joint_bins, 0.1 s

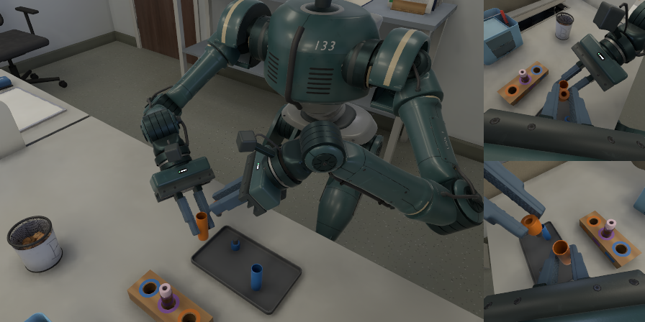R joints 54 17 -47 93 -114 68 -16, 539 51 860, 29 72 -63, 93 -36 1, 19. L joints 56 38 -39 107 -102 73 -9, 522 83 928, 37 -67 -64, -88 -48 0, 18. Torso joints 259. Base. Camera 866 394 1377, -63 -48 -61, -60 80 0

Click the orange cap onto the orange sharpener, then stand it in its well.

128 128 128 128 128 128 128 0 130 124 125 125 125 128 130 0 128 128 128 128
